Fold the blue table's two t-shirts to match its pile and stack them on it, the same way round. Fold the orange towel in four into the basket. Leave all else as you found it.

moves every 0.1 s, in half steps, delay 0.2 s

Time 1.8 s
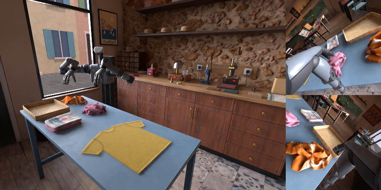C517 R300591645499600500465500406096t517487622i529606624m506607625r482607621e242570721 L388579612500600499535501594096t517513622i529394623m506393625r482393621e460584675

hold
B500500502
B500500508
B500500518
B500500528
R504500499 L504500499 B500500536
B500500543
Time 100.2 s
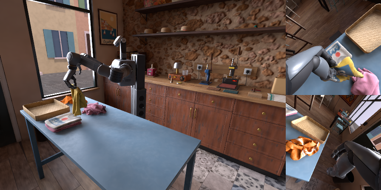C517 R306572677500600500426500433036t517520623i526573625m506573625r485573621e386567741 L363571527526591533557459571000t510465623i524451625m506448626r487453621e450543505

hold
hold
hold
hold
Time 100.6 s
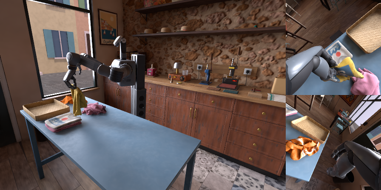C517 R306572677500600500426500433036t517520623i526573625m506573625r485573621e386567741 L363571527526591533557459571000t510465623i524451625m506448626r487453621e450543505

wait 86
L494504493
L487510484503498499500
L480514475503500497500
L474518468503500497500
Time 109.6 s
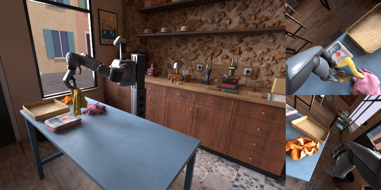C517 R306572677500600500426500433036t517520623i526573625m506573625r485573621e386567741 L362572525526591534557458571000t510465623i524451625m506448626r487453621e449544505

L473522465
L475524466503500499500
L477526467503500497500
L477526467503500497500
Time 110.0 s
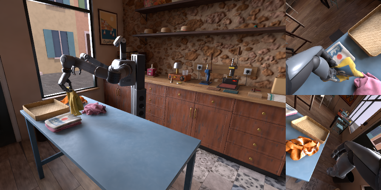C517 R306572677500600500426500433036t517520623i526573625m506573625r485573621e386567741 L355577517528589536556454569000t510465623i524451625m506448626r487453621e445547506

L474528468503500499500
L476530469503500499500
L478530470503500497500
L478532470503500497500
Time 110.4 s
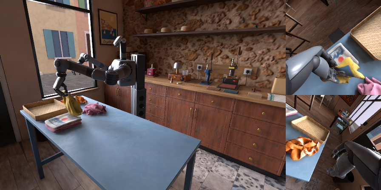C517 R306572677500600500426500433036t517520623i526573625m506573625r485573621e386567741 L351583511530588538555452568000t510465623i524451624m506448626r487453621e440549507

L477534471503500497500
L478536474503500497500
L480534475
L481536473503500499500
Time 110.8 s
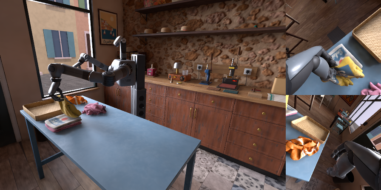C517 R306572677500600500426500433036t517520623i526573625m506573625r485573621e386567741 L345591504532585541554448566000t510465623i524451624m506448626r487453621e434552509

L480538475
L480538475501500498500
L481538477501498498500
L483538478
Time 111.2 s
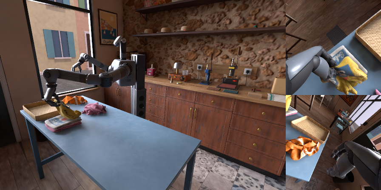C517 R306572677500600500426500433036t517520623i526573625m506573625r485573621e386567741 L341598499533584542553446565000t510465623i524451624m506448626r487453621e428555512

L485540479501500498500
L484542481
L485544483
L488544487
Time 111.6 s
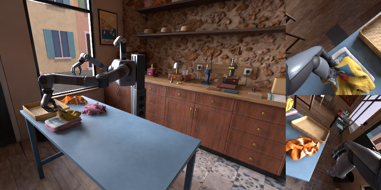C517 R306572677500600500426500433036t517520623i526573625m506573625r485573621e386567741 L337608494534583543552445565000t510465623i524451624m506448626r487453621e421557516

L490546487500500500500
L492544488
L494536493
L495526496
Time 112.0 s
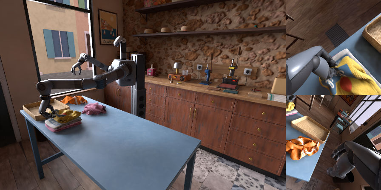C517 R306572677500600500426500433036t517520623i526573625m506573625r485573621e386567741 L335617491535583544552444565000t510465623i524451624m506448626r487453621e416560520

L499514497
hold
hold
hold
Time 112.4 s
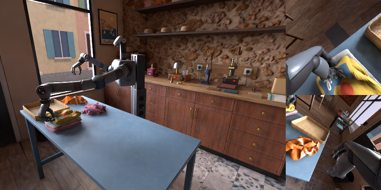C517 R306572677500600500426500433036t517520623i526573625m506573625r485573621e386567741 L334621491535583543552444565000t510465623i524451624m506448626r487453621e414561522

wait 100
L500500500499500502500t510467486
L499500497t509475490i499514493m500508494r500495501
L500500496497500503500t507495498i501492501m500492498r498483502
L497502497494500504500t506513501i502477500m500483499r498475500
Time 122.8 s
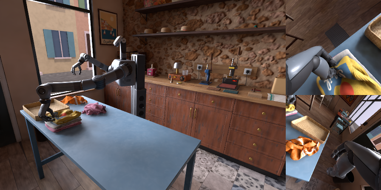C517 R306572677500600500426500433036t517520623i526573625m506573625r485573621e386567741 L334621490534584543552445565000t510466623i524451624m506448626r487452621e415561522

L497502497494500504500t506518501i502478500m500480499r498479500
L497500497496500505500t503519501i502481498m500483499r499491499
L497500497496500505500t501509500i501491499m500491499r500495499
L500500496495500502500t500502500i500497500m500497500
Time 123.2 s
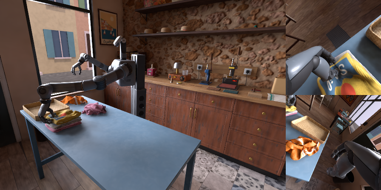C517 R306572677500600500426500433036t517520623i526573625m506573625r485573621e386567741 L333621489531586540554450567035t517480623i526428625m506428625r485427622e417562520

L500502496495500502500e509494493
L499502497496500505500
L497500497496500505500
L499500497497500503500
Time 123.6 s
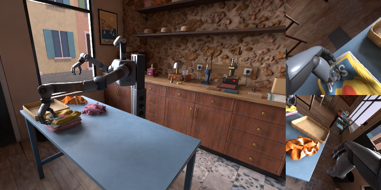C517 R306572677500600500426500433036t517520623i526573625m506573625r485573621e386567741 L333621488529589536556454569041t517482623i526425625m506425624r485425621e419561519

L497494497494500504500
L497488497493500506500
L497480497490500509500
L498474495485500511500
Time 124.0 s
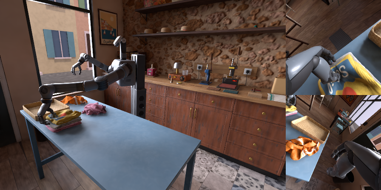C517 R306572677500600500426500433036t517520623i526573625m506573625r485573621e386567741 L332620488526591533557458571040t517482623i526425625m506425624r485425621e421561517

L499472497484500513500
L502472501484500513500
L505472504484500513500
L505470504486500514500
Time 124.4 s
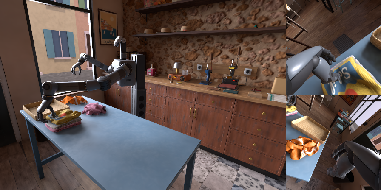C517 R306572677500600500426500433036t517520623i526573625m506573625r485573621e386567741 L332615487517596521560473575040t517482623i526425625m506425624r485425621e429561513

L509470506487500512500
L510468508485500511500
L513468512484500513500
L513468512484500513500
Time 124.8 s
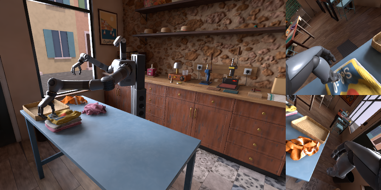C517 R306572677500600500426500433036t517520623i526573625m506573625r485573621e386567741 L333608488507599510562488577040t517482623i526425625m506425624r485425621e437559510

L513474510488500508500
L510482508493500506500
L504490506497500503500
L501498503
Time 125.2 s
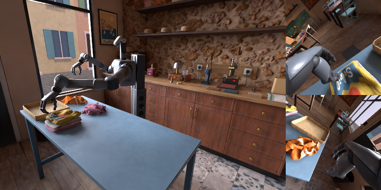C517 R306572677500600500426500433036t517520623i526573625m506573625r485573621e386567741 L335603489500600501563499578040t517482623i526425625m506425624r485425621e443558507

L500500500500500500500
hold
L502500501t500497500i500502500m500503500r500502500
L509506506501500498500t500491500i499508500m500508500r501508500
L517512511503500497500t500496500i500501500m500501500r500505500
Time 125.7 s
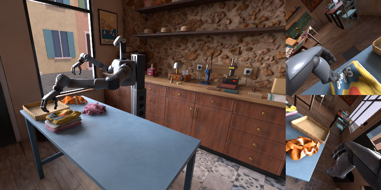C517 R306572677500600500426500433036t517520623i526573625m506573625r485573621e386567741 L336602490499600500563500578039t517481623i526425625m506426624r485425621e444558507

L526522517506500496500t501486498i499507499m500503499r500505500
L530530521509500495500t500498500i500503500m500504500
L530540521509500493500t500498500i500504500r500504500
L527542517507500492500t499501501i500503500m500504500
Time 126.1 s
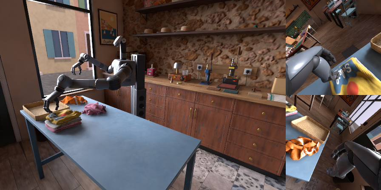C517 R306572677500600500426500433036t517520623i526573625m506573625r485573621e386567741 L340606493502600503563497578025t517472623i526431624m506430624r486432621e447559507

L524546516507500494500t500492498i500505499e513504499
L519546512506500496500t500501500i500501500m500501500
L514538508506500496500t501496499i500502500m500502500
L510528506t501489497i500506499m500504499r500504500
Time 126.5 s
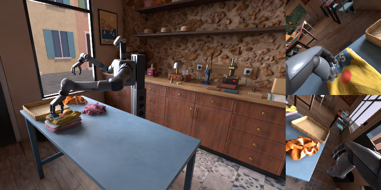C517 R306572677500600500426500433036t517520623i526573625m506573625r485573621e386567741 L346616497507599509562489578016t517468622i525436624m506435624r486435621e450560507

L511516509t500500501i500501500m500501500r500503500
L514506512t499505502i500498501m500499501r500499500
L521500517m500498501
L528500522
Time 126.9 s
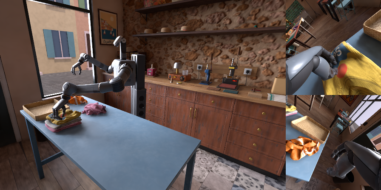C517 R306572677500600500426500433036t517520623i526573625m506573625r485573621e386567741 L349620499508599511562487577014t517467623i525437624m506436624r486437621e452561507

L531502525t500502500m500499500
L531502525
L531500525
L531502525
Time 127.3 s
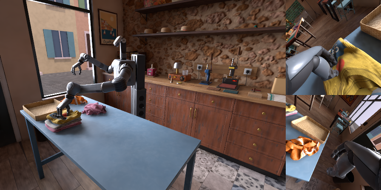C517 R306572677500600500426500433036t517520623i526573625m506573625r485573621e386567741 L354621503507599510562487577019t517471624i525435625m506434625r486435621e458559506

L531502525
L533502526m500501499
L531502525
L531502525
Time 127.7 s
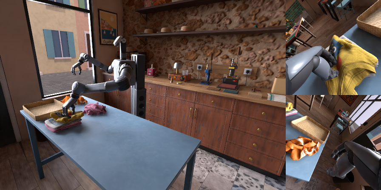C517 R306572677500600500426500433036t517520623i526573625m506573625r485573621e386567741 L361621509507599510562487577020t517471623i525435625m506434625r486435621e463557506

L531504525m500501500e520484499
L531504525e520482499
L531504525e517484500
L531504525
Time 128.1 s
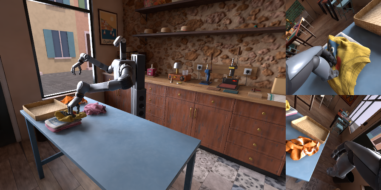C517 R306572677500600500426500433036t517520623i526573625m506573625r485573621e386567741 L368621514507599510562487577020t517471623i525435625m506434624r486435621e468554505

L531504525m500502500
L530502527i500500499
L530498527
L526490526
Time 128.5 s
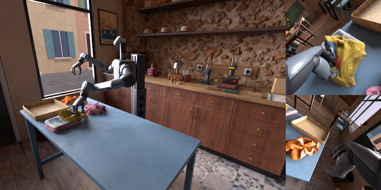C517 R306572677500600500426500433036t517520623i526573625m506573625r485573621e386567741 L374622520507599510562487577020t517471623i525435625m506435625r486435621e472551506

L522480522
L516472519
L513466512i500500501m500499500
L509462506
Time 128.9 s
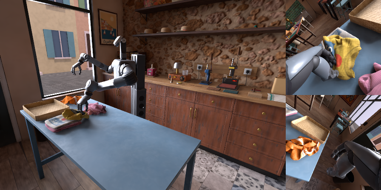C517 R306572677500600500426500433036t517520623i526573625m506573625r485573621e386567741 L380619525507599510562487577019t517471623i525435624m506436625r486435621e475546506

L504462500
L503462493
L502462490
L502462486
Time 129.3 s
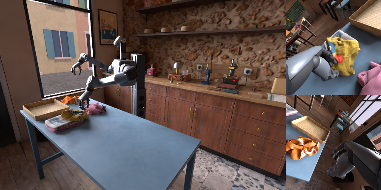C517 R306572677500600500426500433036t517520623i526573625m506573625r485573621e386567741 L381611526507599511562487577020t517471623i525435625m506435625r486435621e477538507

L499464482
L497468480
L497474481
L497482486
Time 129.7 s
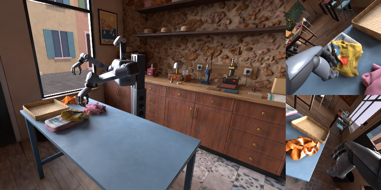C517 R306572677500600500426500433036t517520623i526573625m506573625r485573621e386567741 L381603523507599511562487577020t517471623i525435625m506435625r486435621e479530509

hold
hold
L500500500
hold
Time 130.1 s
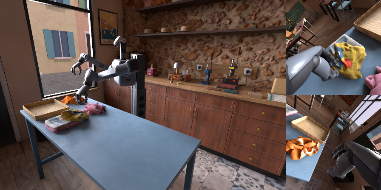C517 R306572677500600500426500433036t517520623i526573625m506573625r485573621e386567741 L381600521508599511562487577020t517471623i525435625m506435625r486435621e479528509

B500500501
B500500507
B501500520
R501500498 B501500537
R500500496 L502502496 B502500551
R501498494 B502500560
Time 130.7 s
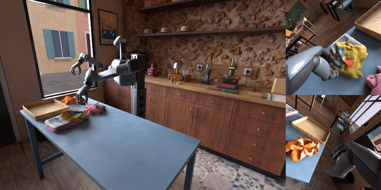C517 R304572669500600500429500429036t517520623i526573625m506573625r485573621e380567737 L387600517507599511558487581020t517471623i525435625m506435625r486435621e486528510

L504500497 B502500566
L503500499500498500500 B502500571
L502498501 B502500573
R500500500 B502500571
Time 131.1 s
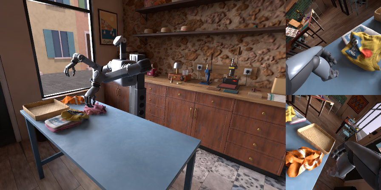C517 R299572637500600500445500417036t517520623i526573625m506573625r485573621e361567719 L411600504505599512540487590020t517471623i525435625m506435625r486435621e509527518

B502500566
B502500559
B502500549
L499500501 B502500536
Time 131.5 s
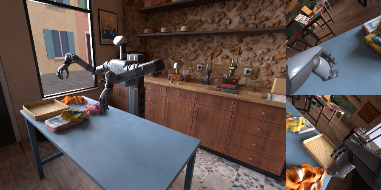C517 R302572604500600500463500407036t517520623i526573625m506573625r485573621e345567698 L438600497502599513521487597020t517471623i525435625m506435625r486435621e531527530

R500500503 B501500521
R498500504 L497500502
L497498502500502500500
hold
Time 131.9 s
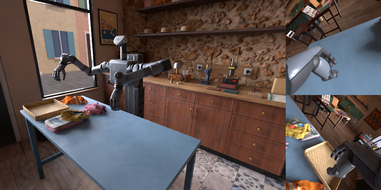C517 R304572592500600500470500405036t517520623i526573625m506573625r485573621e341567689 L449600495501599513514487598020t517471623i525435625m506435625r486435621e539528536

hold
hold
hold
hold
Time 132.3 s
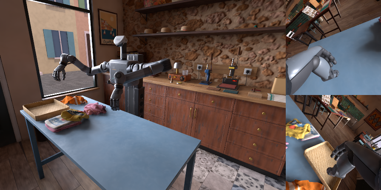C517 R304572593500600500469500405036t517520623i526573625m506573625r485573621e341567689 L448600496501599513515487598020t517471623i525435625m506435625r486435621e538528535

L497500500
L482500499502502499500t500506500i501494500m500494500r499494500
L460500498503502500500t500512500i501489500m500488500r499489500
L435498495504504499500t500516500i502484500m500485500r499485500
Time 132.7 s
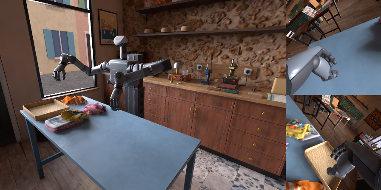C517 R304572593500600500469500405036t517520623i526573625m506573625r485573621e341567689 L446600496502599514515486598022t517472624i525434625m506434625r486434621e538531534

L416500497506506498500t500513500m500488500r499488500
L408500498507506499500
L406498500507506499500t500503500
L407498501506506498500
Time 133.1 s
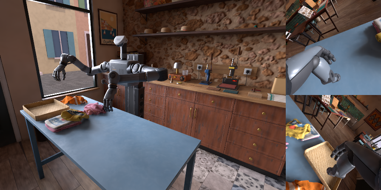C517 R304572593500600500469500405036t517520623i526573625m506573625r485573621e341567689 L429600495503598518519482597053t517488624i527419625m506418625r484418621e525551522

L410498502506506498500
L410500502507506499500e409518474
L410500502509506498500
L408502503510506500500
